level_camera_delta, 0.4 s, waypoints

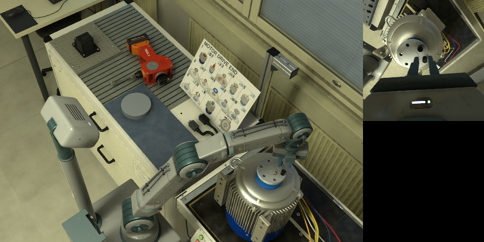R 386 1345 800, 0 100 -1, 99 0 -13, 24. Base. Camera 1798, 1 81 59, 100 -2 0

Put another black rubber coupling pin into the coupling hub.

R451523655501508500500 B500500500
